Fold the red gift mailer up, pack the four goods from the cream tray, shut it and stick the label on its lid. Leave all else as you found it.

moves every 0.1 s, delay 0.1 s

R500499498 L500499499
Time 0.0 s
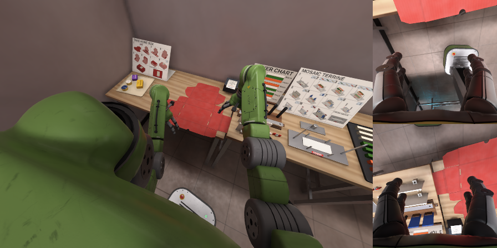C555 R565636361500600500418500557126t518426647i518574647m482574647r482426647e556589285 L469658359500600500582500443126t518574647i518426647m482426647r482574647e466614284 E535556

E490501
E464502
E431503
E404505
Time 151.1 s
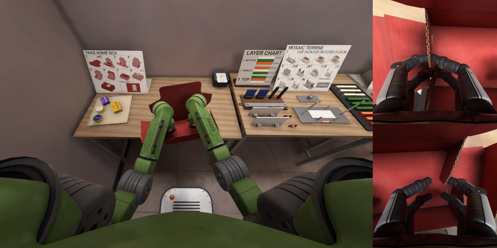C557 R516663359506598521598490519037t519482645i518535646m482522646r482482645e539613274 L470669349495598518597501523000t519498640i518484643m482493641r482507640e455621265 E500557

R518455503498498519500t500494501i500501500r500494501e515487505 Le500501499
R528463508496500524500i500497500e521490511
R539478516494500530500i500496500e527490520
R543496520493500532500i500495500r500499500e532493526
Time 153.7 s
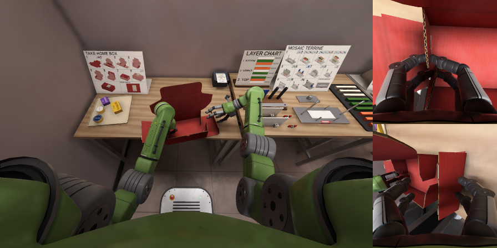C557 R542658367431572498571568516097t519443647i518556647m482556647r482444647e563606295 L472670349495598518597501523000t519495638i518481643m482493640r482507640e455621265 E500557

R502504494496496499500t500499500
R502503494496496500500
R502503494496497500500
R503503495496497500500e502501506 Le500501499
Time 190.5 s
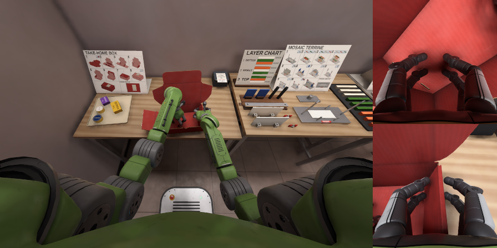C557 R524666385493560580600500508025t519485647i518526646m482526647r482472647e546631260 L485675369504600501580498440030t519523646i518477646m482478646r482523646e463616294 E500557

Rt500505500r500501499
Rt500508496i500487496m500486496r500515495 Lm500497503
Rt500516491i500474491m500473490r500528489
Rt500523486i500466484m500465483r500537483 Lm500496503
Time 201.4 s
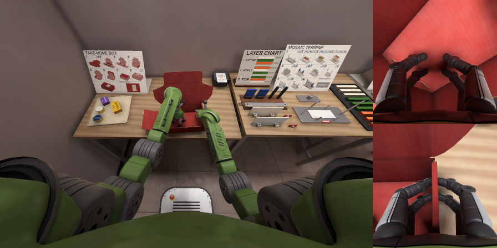C557 R527669385497570572600498507003t519491644i518510643m482510643r482490643e545629265 L484674368503600501580498440030t519523646i518477647m482478646r482523647e462616294 E500557

R498504499r500507497
R498507499t500509496i500488494m500487494r500506498 Lm500493503
R498510499m500488495r500505499 Lr500499500
R499513499t500508496r500504499
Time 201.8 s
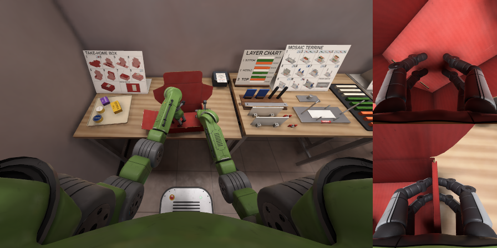C557 R527670386498569572600497505004t519490644i518510643m482510643r482490643e544629265 L484675369503600501580498440030t519523646i518477647m482478646r482523646e462616294 E500557

R499515499i500488495m500488495
R499518499t500507497i500490496m500489496r500509496 Lm500494503
R499521499
R499522499 Lr500501500
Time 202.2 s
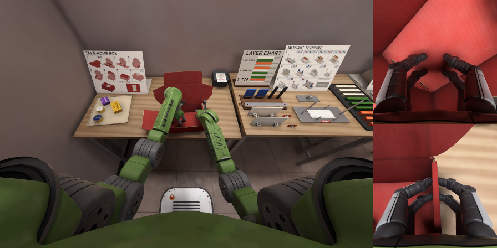C557 R527670386498569572600497505004t519490644i518510643m482510643r482490643e544629267 L484675369503600501580498440030t519523646i518477647m482477646r482522646e462616295 E500557

hold
L499509500m500495503
hold
hold
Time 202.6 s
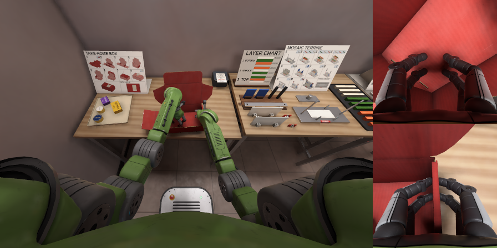C557 R527670387499570572600497505004t519491643i518511643m482511643r482490642e544629267 L484674369503600502580498440030t519523646i518477647m482476647r482523646e462617295 E500557

Rt500503499i500495498m500494498r500504499
Rt500499500i500499500m500499500r500501500 Lm500495503
Ri500501500m500501500r500499500
hold
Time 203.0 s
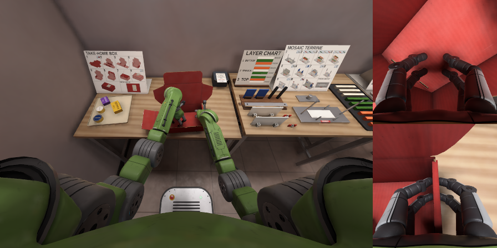C557 R527671386499570571600497505006t519490644i518512643m482512644r482490643e544629268 L484674369503600502580498440030t519523646i518477647m482477647r482523646e462616295 E500557

hold
hold
Ri500498499m500498499
Ri500497499m500497499 Lm500494502
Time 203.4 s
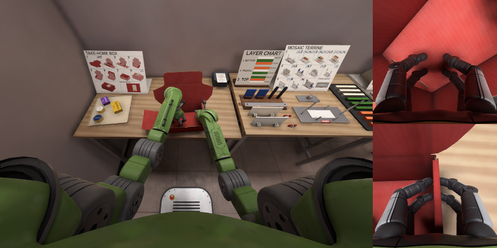C557 R526671386498572570600497505008t519489644i518514643m482514644r482489643e544628268 L484674369503600502580498440030t519523646i518477647m482477647r482523646e463616295 E500557

hold
Rm500496499
Ri500496499
hold
Rm500496499
Rt500497500i500500499m500500499r500497500
Rt500496500r500496500
Ri500501499
Rt500499500m500500499r500499500
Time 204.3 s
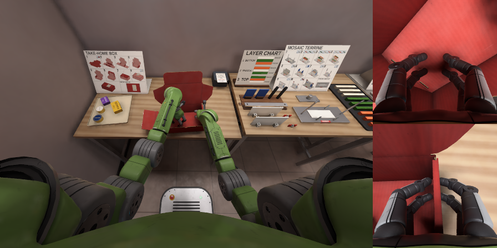C557 R526671386498572569600497505012t519486644i518514643m482514644r482486643e544628268 L484674369503600501580498440030t519523646i518477647m482477647r482523646e462616295 E500557

Rr500501500
Rm500500499
hold
R501519500
hold
R501520500i500500501m500500501
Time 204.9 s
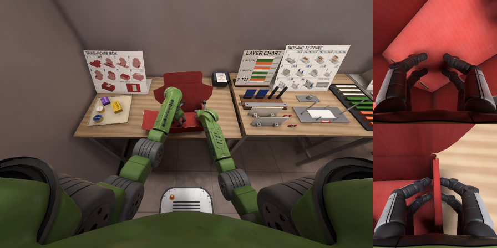C557 R526671386498572569600497505013t519486644i518515643m482515643r482487643e544628268 L485674369503600501580498440030t519523646i518477646m482477647r482523646e463616295 E500557

R501521500
hold
hold
R501520501505501500500 Lm500495502
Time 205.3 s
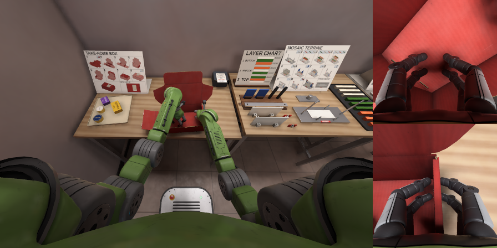C557 R526672386498572569600497506013t519486644i518515644m482515644r482487643e544628269 L485674369504600502580498440030t519523646i518477647m482477647r482523646e463616295 E500557

hold
hold
R501516501
R501512500 Lm500496503
R501508501
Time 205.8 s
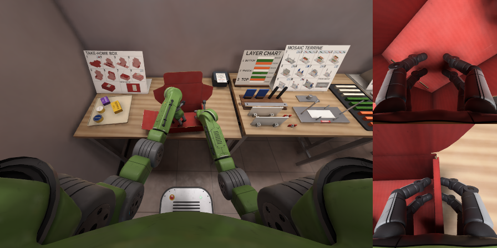C557 R526672386499573568600497505013t519486644i518515644m482515644r482487643e544628269 L485674369504600502580498440030t519523646i518477647m482477646r482523646e463616295 E500557

R501504501 Lm500495503
R500501500
R500498500t500498501i500501500m500502500r500498501
R500498501t500496502i500503502m500504502r500496503 Lm500493503
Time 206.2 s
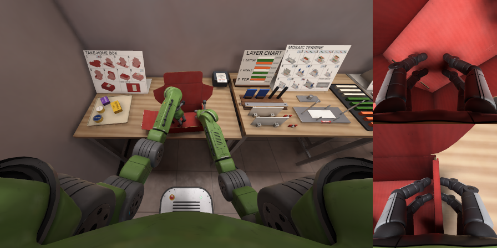C557 R527671385499572570600497505013t519486644i518515644m482515644r482487643e544628267 L484674369503600501580498440030t519523646i518477647m482478646r482523646e463616294 E500557

hold
Rt500496502i500504502m500504502r500495502 Lm500492503
Rt500497501i500504501m500503501r500496501
Rt500497501r500496501
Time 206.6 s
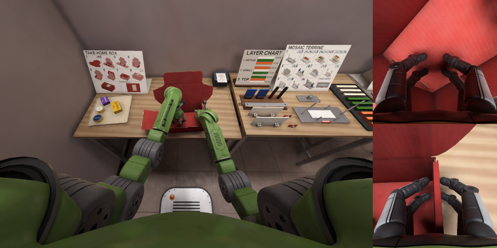C557 R527670385499570571600497505020t519482646i518518646m482519646r482483645e544629266 L484674369503600501580498440030t519523646i518477647m482478646r482523646e463616294 E500557

Lm500491504
hold
R500500500
R500499500
R500499500m500501500 Lm500490504
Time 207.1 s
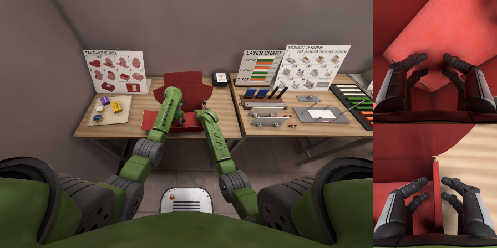C557 R527670385499570572600497505025t519479647i518521646m482520646r482479646e544629266 L484674369503600501580498440030t519523646i518477647m482478646r482523646e463616294 E500557

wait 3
Lm500489504
hold
R500500501
hold
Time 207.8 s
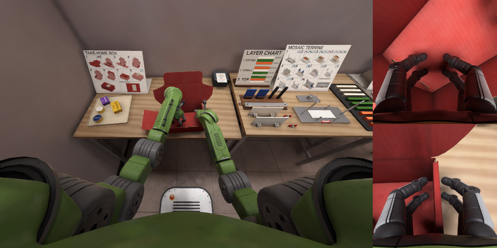C557 R527670385499569572600497505026t519479647i518521646m482521646r482479646e544629265 L484674369503600501580498440030t519523646i518477647m482478646r482523646e463616294 E500557

hold
R500501500 Lm500488504
R500499500t499498500i500502500m500502500r500498500 L500506498
R501488499 L500490498
R501476498499499501500 L499471498
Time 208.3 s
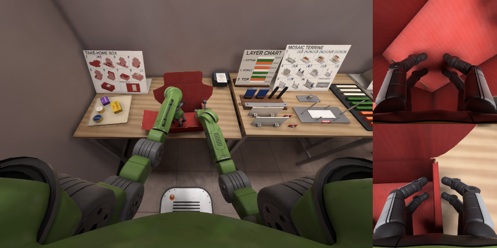C557 R527669385499570572600497505027t519478647i518521646m482522646r482478646e544628265 L484674368503600500580498440030t519523646i518477647m482475648r482523646e463616294 E500557

R501470497t500499500 L498458499m500500499
R500469496499498501500 L495455497500499499500m500508497e498484504
R500470495499498501500 L481459494499494495500m500509497
R499472495496496500500 L467465493499489491500
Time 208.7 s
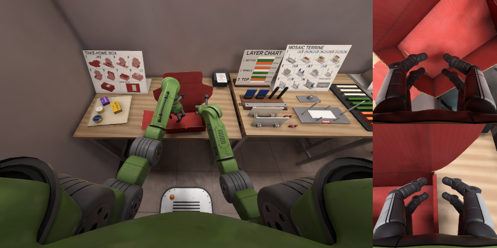C557 R527657384496570571600499507030t518477647i518523646m482523646r482477646e545626264 L483657367506600501581496441030t519523646i518477647m482472648r482523646e462612293 E500557

R491482493487488496500e497490522 L455471491499485488500m500503499
R483492491479480492500 L450475490498483487500
R479498490476476490500 L448478489498482486500
R479501489475475490500 L448479489498482486500
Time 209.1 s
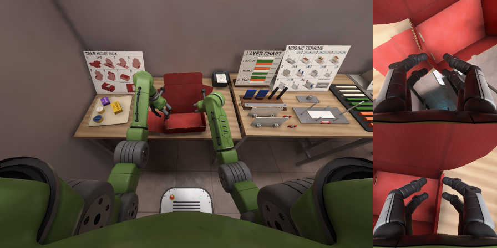C557 R522652380489584553596495528030t518477647i518523646m482523646r482477646e544621272 L464646364523597503590480461030t519523646i518477647m482476647r482523646e451607288 E500557

R479502488475475490500e493481526 L448482491498482485500e473492491
R479504488475476490500e492488523 L448488493498481484500e473496494
R480515490476478490500 L449495495498479484500
R483525493479481491500 L453502498498480485500
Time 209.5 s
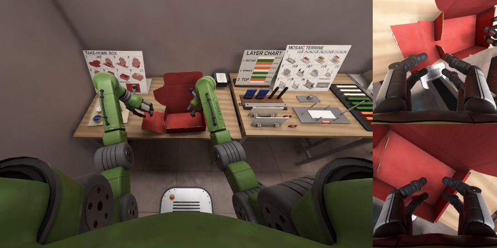C557 R513653374490598517578497562030t518477647i518523646m482523646r482477646e538611289 L442638360543589511590458488030t519523646i518477647m482476647r482523646e439603283 E500557

R491533495488489495500e490484520 L468514499499485489500
R498537497496496499500 L485522499500491494500
R501534498 L497515498500496498500
R502530497 L501505497
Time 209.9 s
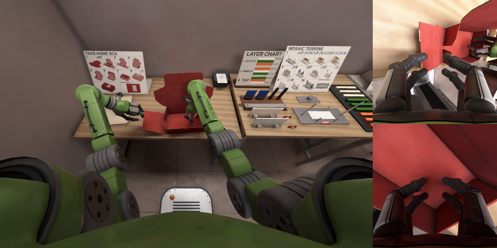C557 R510671372496600499569504573030t518477647i518523646m482523646r482477646e534608298 L431646360554582519583444506030t519523646i518477647m482476647r482523646e433606280 E500557

R501521499
R501514499
R500509499m500501501
Ri500501501m500502502
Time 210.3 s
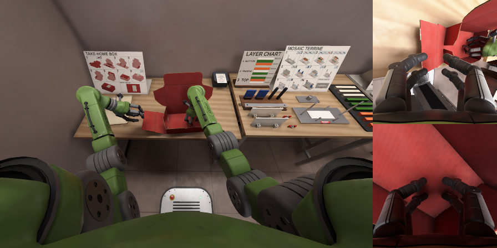C557 R510676373496600500569503572029t518477647i518522646m482522645r482477646e534610299 L430646361553582519583445506030t519523646i518477647m482476647r482523646e432607281 E500557

Rr500500501
hold
Rm500503503 L501500501
Ri500502501
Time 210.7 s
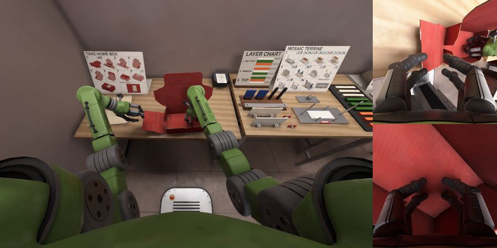C557 R510676373496600500569502572029t518477647i518522646m482521645r482476646e534610299 L430646361553583519583445506030t519523646i518477647m482476647r482523646e432607282 E500557

Rm500504503r500501501 L501500501
Ri500503501m500505503 L502500502e500503501
Le500503501
Ri500503501m500506503
Rr500501501
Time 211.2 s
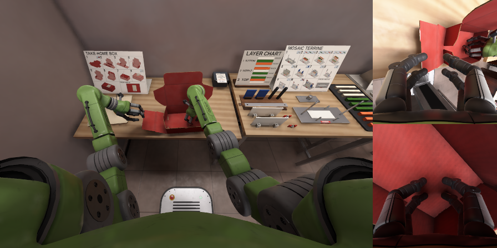C557 R510675373497600500569502572029t518477647i518522646m482521646r482477647e534610299 L431646362553583519583445506030t519523646i518477647m482476647r482523646e432607282 E500557

Rm500506503
R499499498t500498500i500506501m500509503r500499501
R498480498m500510503r500498501
R499462499i500502500m500509502r500498500
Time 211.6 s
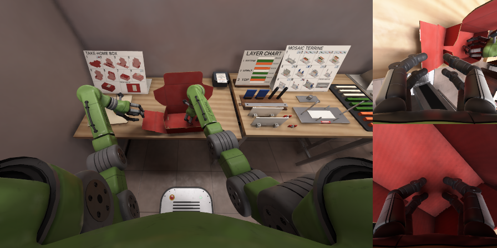C557 R510674372497600499569503572033t518476647i518525647m482526648r482477647e534609299 L431646361553583519583445506030t519523646i518477647m482476647r482523646e432607282 E500557

R499453499i500499499m500499499r500499499
R503458500505506503500m500496498r500499499
R512467504514515506500m500495498
R520479508521522509500
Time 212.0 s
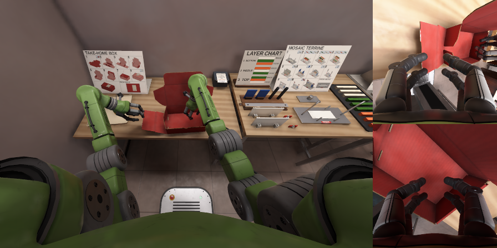C557 R510656373493600507573500568035t518475647i518526646m482527647r482475647e535604296 L431646361553582519583445506030t519523646i518477647m482476647r482523646e433607281 E500557

R523489510525525511500
R524495511526526512500
R524496511527527511500
R522500511527526510500 L500500499
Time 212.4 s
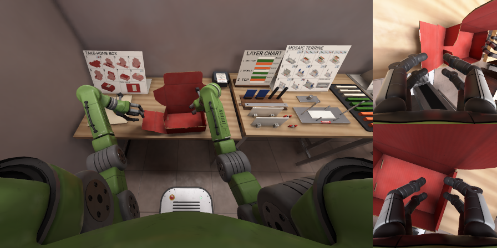C557 R519652379488588545594495535035t518475647i518525646m482526647r482475647e542614280 L431646361553582519583445506030t519523646i518477647m482476647r482523646e432607281 E500557

R518507509525522509500
R513515506520515506500
R506522503514507502500
R501526501511503500500
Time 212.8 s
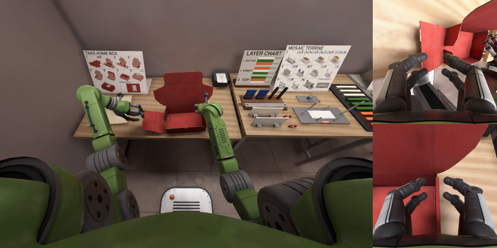C557 R526656384495569573600499507035t518475647i518525646m482526647r482475647e545625265 L431646361553582519583445506030t519523646i518477647m482476647r482523646e432607281 E500557

R500528501509502499500
R501522500506501499500
R501510499503501500500
hold
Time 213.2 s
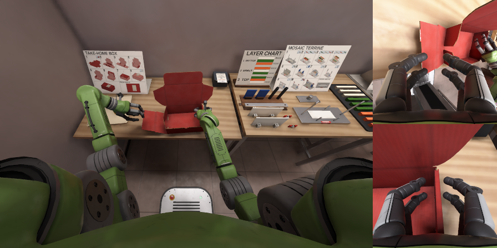C557 R526666385498561579600498505035t518475647i518525646m482526647r482475647e546630260 L431646361553583519583445506030t519523646i518477647m482476647r482523646e432607281 E500557

R500500499501500500500
hold
hold
R502503499
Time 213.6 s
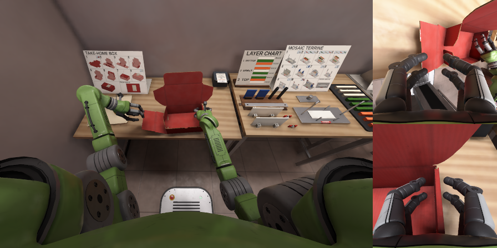C557 R526666385498560580600498504035t518475647i518525646m482526647r482475647e546630259 L431646361553583519583445506030t519523646i518477647m482476647r482523646e432607281 E500557

R503507499500499500500
R503508499
R502508499
R501511499
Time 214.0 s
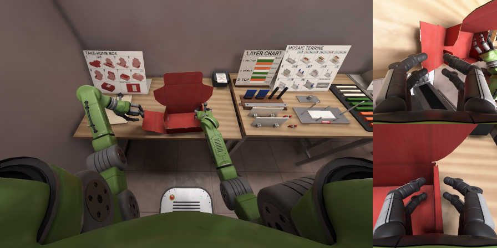C557 R527668385497560580600498505035t518475647i518525646m482526647r482475647e546631259 L431646361553583519583445506030t519523646i518477647m482476647r482523646e432607281 E500557

R501514499
R502517499
R503519499
R503519499
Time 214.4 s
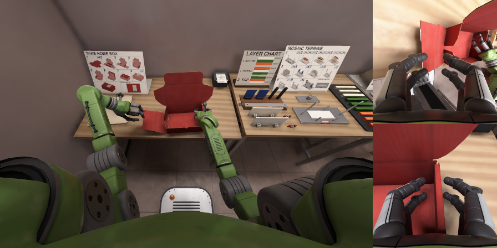C557 R527671386498562578600497505035t518475647i518525646m482526647r482475647e546631262 L431646362553582519583445506030t519523646i518477647m482476647r482523646e432607283 E500557

hold
hold
R502506499 L498485500
R502503499 L498472500500501501500
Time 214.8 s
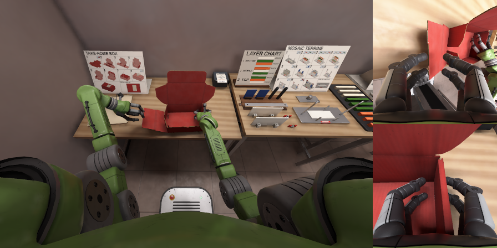C557 R527672385498562578600497505035t518475647i518525646m482526647r482476646e546631262 L431645361553582519583445506030t519523646i518477647m482476647r482523646e432607282 E500557

R503500499r500498501 L516473500498504508500
R503497499 L538481500496506515500
R502495499 L552490501496507518500e528496505
R502492499r500501500 L556498503496508518500e530500507
